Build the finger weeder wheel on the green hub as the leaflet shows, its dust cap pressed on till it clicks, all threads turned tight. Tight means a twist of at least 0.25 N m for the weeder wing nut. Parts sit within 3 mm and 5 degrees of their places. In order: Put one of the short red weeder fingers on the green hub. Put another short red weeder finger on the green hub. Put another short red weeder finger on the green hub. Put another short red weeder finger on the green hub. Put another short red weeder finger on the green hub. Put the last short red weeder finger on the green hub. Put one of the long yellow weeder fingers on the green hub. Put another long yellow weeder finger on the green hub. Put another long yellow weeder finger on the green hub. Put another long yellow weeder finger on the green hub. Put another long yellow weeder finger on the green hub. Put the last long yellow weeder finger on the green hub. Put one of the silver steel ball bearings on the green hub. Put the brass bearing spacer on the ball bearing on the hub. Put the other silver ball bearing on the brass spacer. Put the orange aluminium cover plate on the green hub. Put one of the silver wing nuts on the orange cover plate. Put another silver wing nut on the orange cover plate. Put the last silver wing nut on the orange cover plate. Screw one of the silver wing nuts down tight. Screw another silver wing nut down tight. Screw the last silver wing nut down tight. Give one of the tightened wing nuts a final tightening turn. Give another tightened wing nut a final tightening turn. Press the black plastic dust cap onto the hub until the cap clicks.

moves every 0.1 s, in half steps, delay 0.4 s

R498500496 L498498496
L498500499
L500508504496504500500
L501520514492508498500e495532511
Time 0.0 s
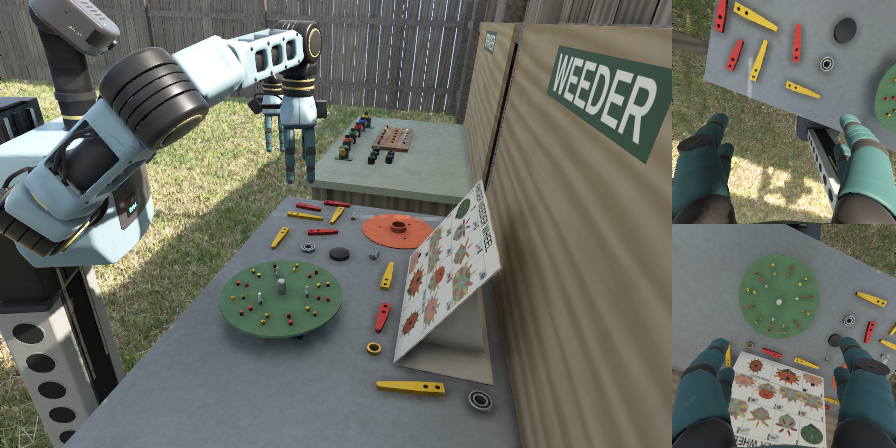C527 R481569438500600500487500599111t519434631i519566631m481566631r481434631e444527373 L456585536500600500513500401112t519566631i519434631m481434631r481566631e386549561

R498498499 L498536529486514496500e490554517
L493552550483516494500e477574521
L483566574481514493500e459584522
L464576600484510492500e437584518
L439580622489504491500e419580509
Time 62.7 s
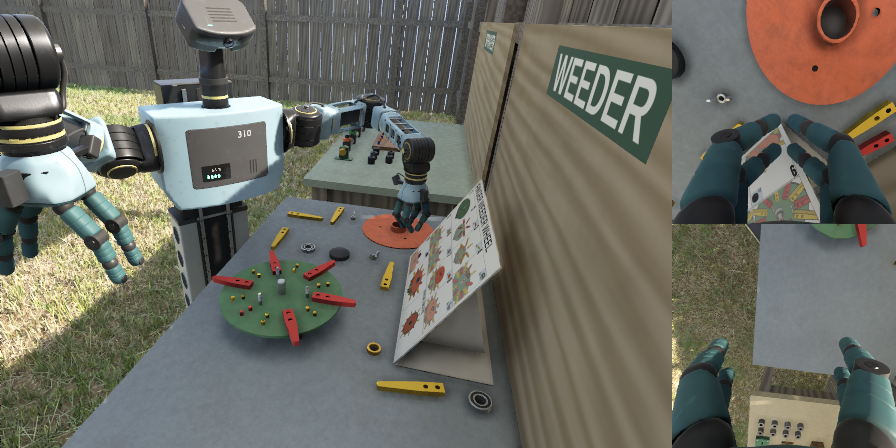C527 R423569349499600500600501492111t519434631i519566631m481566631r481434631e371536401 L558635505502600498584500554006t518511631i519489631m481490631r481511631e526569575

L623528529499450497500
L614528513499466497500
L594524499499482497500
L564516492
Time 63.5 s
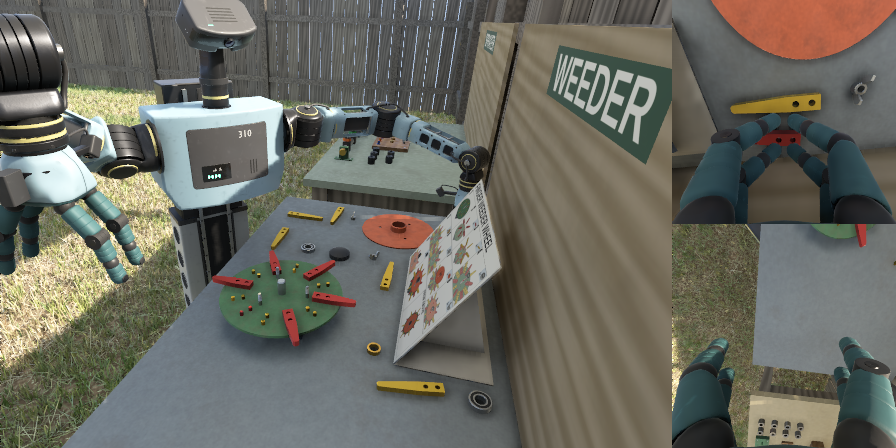C527 R423569349499600500600501492111t519434631i519566631m481566631r481434631e371536401 L599644516502600498537501593006t518511631i519489631m481490631r481511631e536573562

hold
hold
L498498499
L497498498
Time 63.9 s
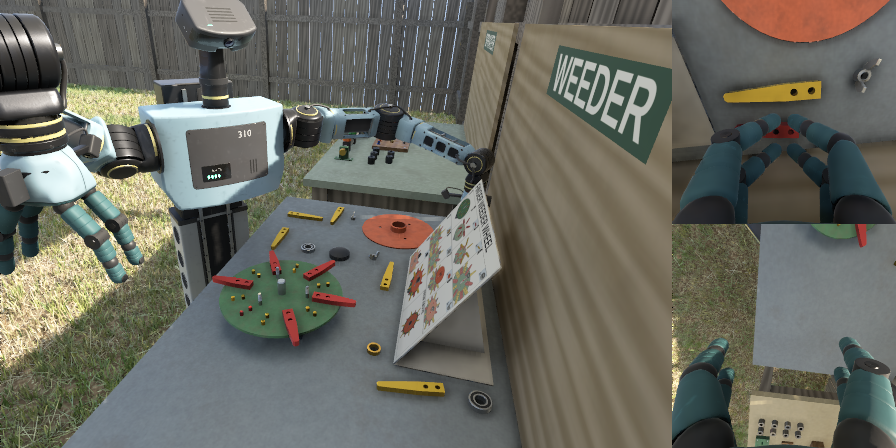C527 R423569349500600500600500492111t519434631i519566631m481566631r481434631e371536401 L602645515503600498537500593006t518511631i519489631m481490631r481511631e538574559

hold
hold
hold
L497514501500498500500
L497528501
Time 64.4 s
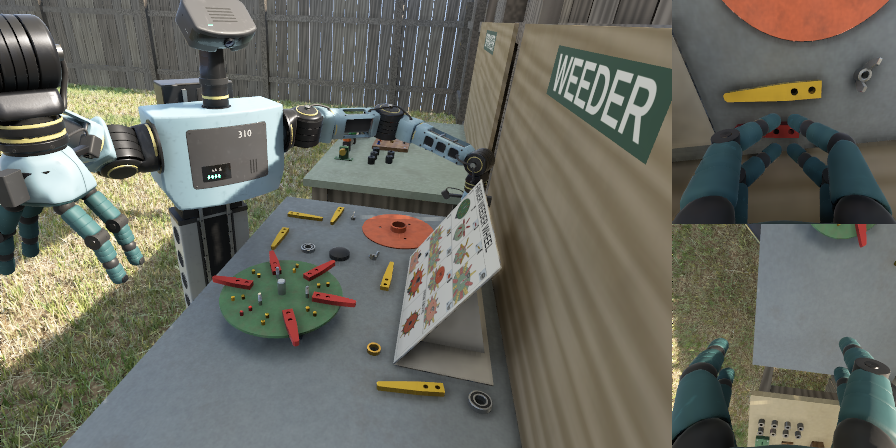C527 R423569349499600500600501492111t519434631i519566631m481566631r481434631e371536401 L602645515503600498537500593006t518511631i519489631m481490631r481511631e538574559

L497540501
L497540501
L496526502
L494512501
L489504503500498500500
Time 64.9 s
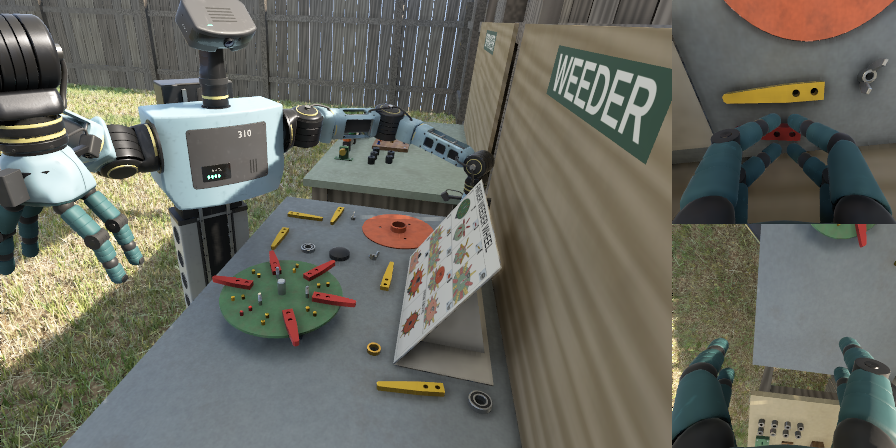C527 R423569349499600500600501492111t519434631i519566631m481566631r481434631e371536401 L601647515503600499536500593006t518511631i519489631m481490631r481511631e538574558

L483504504m500499501
L478502505500496500500
L477502507r500501501
L474502508502496501500m500498501
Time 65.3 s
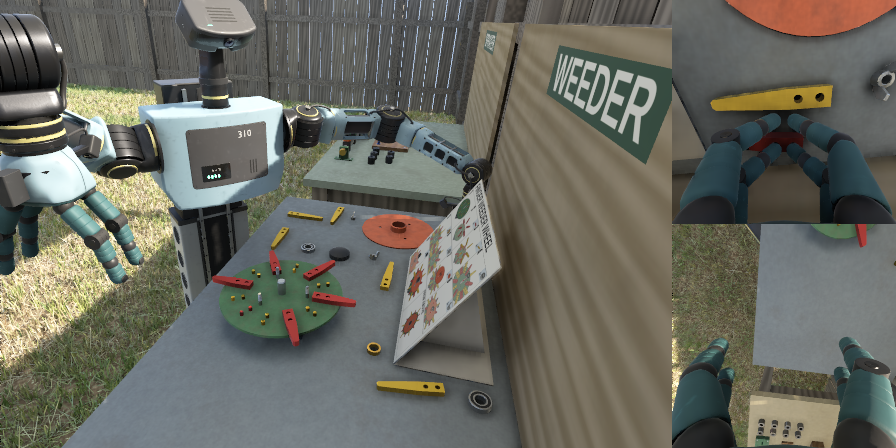C527 R422569349500600500600500492111t519434631i519566631m481566631r481434631e371536401 L601652515504600498536500593006t518511631i519489631m481490630r481511630e539575558

L477502507
L482504506501498503500
L491500504r500501501
L496486502m500497501
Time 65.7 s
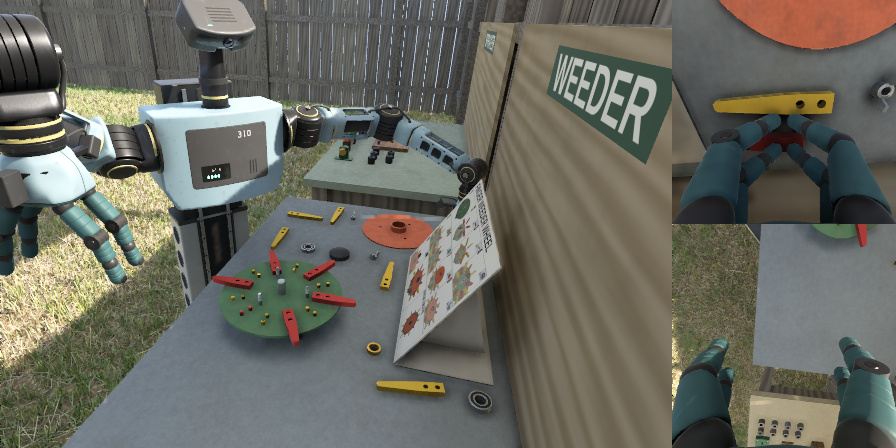C527 R422569349499600500600501492111t519434631i519566631m481566631r481434631e371536401 L598652515504600498534500594006t518511631i519489631m481490631r481511631e537574560

L497468501t500506500i500494500m500491501r500508501
L497454501t500514500i500486500m500484500r500516500
L497450501m500487500r500513500
L497464501m500492499
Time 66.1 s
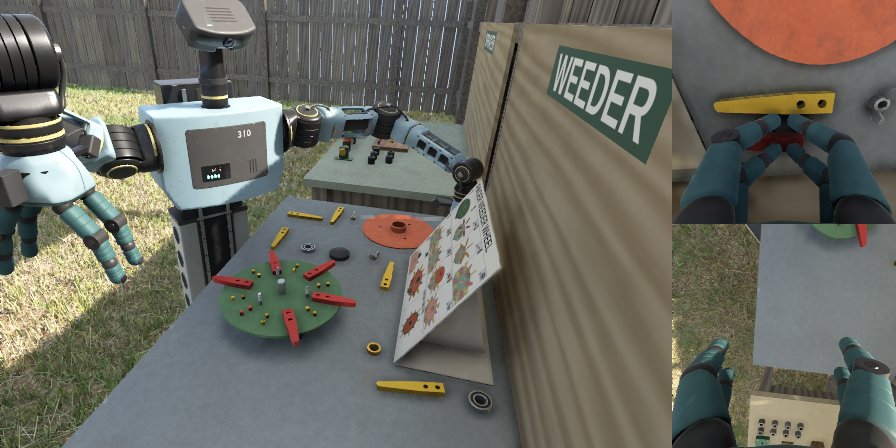C527 R422569349500600500600500492111t519434631i519566631m481566631r481434631e371536401 L596652516504600499533500595006t518511631i519489631m481490631r481511631e536574562

hold
hold
hold
hold
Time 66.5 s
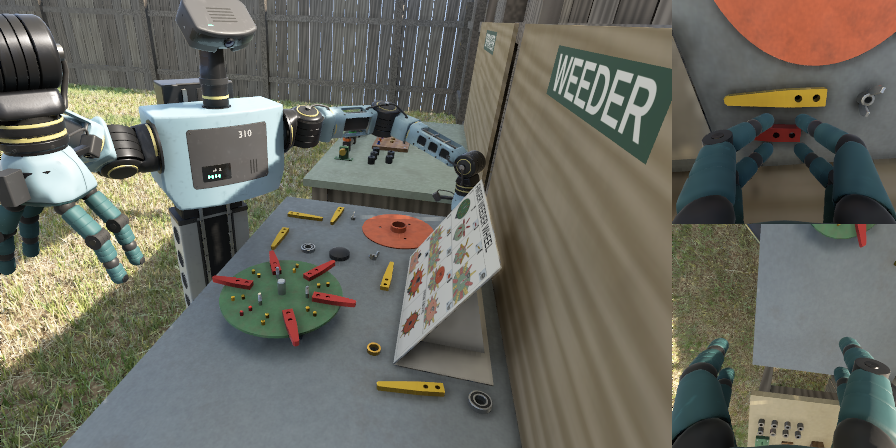C527 R423569349499600500600501492111t519434631i519566631m481566631r481434631e371536401 L596646516503600499533500595026t518522631i519479631m481478632r481522632e535573564

L497474501
L497454501500508500500
L499454497500530500500
L503472495503554499500
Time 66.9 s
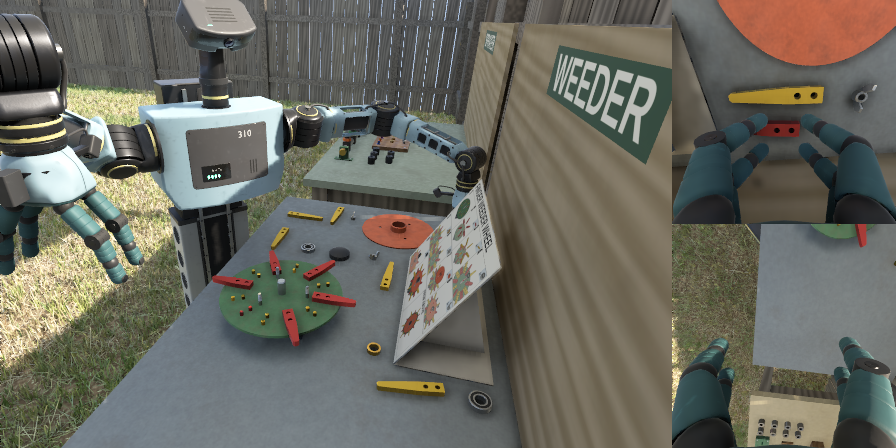C527 R423569349499600500600501492111t519434631i519566631m481566631r481434631e371536401 L596644516503600499533500594034t518525631i519475631m481475631r481525632e535572564

L504494493503570499500
L504508493503574499500
L504516493502576501500
L504518493502576501500
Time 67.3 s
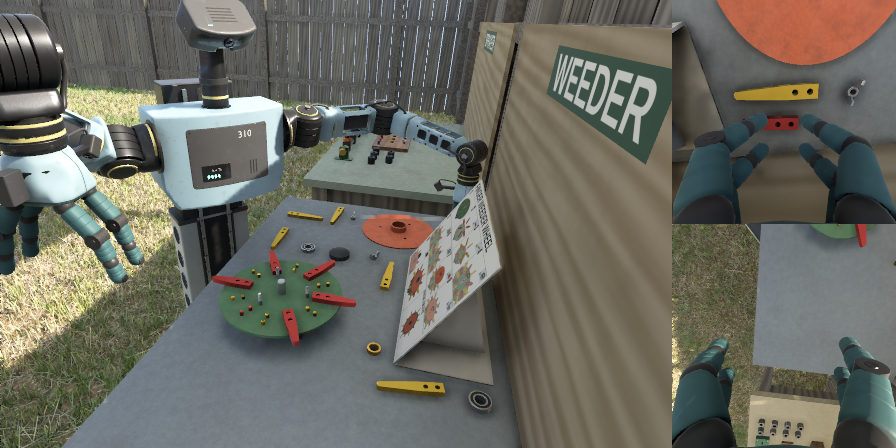C527 R423569349499600500600501492111t519434631i519566631m481566631r481434631e371536401 L596637516503600499542500591034t518525631i519475631m481475631r481525632e535572564

L502518492502576501500
L504516493502576501500
L502516492502576501500
L504516493502576501500
